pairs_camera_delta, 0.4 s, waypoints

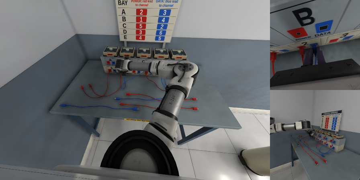R -77 -154 788, 5 1 100, 100 6 -5, 14. Base. Head 5 50. Camera 545, 0 -64 -76

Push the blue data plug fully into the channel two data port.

position x=+1 y=-5 z=+4 rotation rx=+0.1 ry=+0.0 rz=+0.0 grip=-14 | base forward=+0 left=+0 turn_left=+0.0
